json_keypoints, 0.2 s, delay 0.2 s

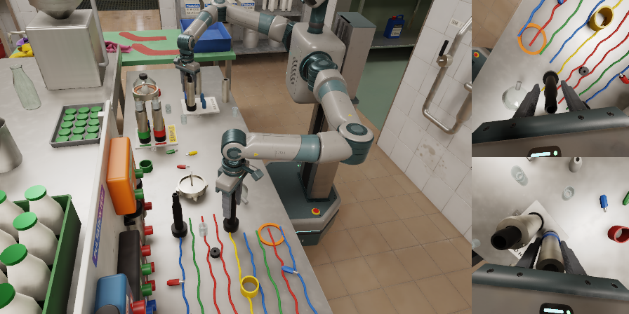R 616 -170 82, 0 0 -100, 75 -66 0, 52. L 455 670 101, 0 0 -100, 55 83 0, 56. Base. Camera 531 1359 888, -9 -77 -64, -100 9 4
{"right": {"points": [615.8, -170.0, 201.6, 588.8, -146.3, 81.6, 642.5, -193.8, 81.6]}, "left": {"points": [455.4, 670.4, 221.5, 476.0, 701.9, 101.4, 434.2, 638.6, 101.6]}, "base": [0.0, 0.0, 0.000]}

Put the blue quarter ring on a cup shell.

{"right": {"points": [615.9, -170.4, 200.7, 583.2, -141.6, 80.8, 648.2, -199.0, 80.6]}, "left": {"points": [455.4, 670.2, 221.9, 466.8, 687.8, 101.9, 443.4, 652.3, 102.0]}}
